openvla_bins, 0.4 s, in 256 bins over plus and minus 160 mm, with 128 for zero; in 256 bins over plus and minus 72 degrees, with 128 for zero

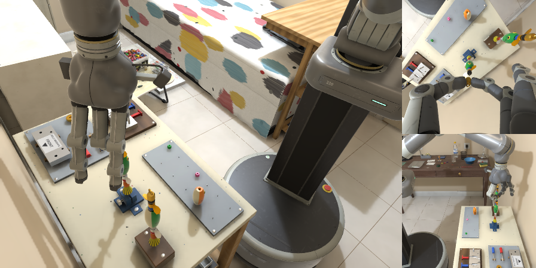R -160 1 528, -8 70 71, -10 70 -70, 7, tips 0 -17 157, 30 101 174, 0 13 159, -30 95 176. Base. Camera 623, 9 -70 -71

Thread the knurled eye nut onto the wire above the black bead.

128 129 128 128 128 128 0 128 128 128 128 128 128 128 128 128 128 128 128 128 128 128
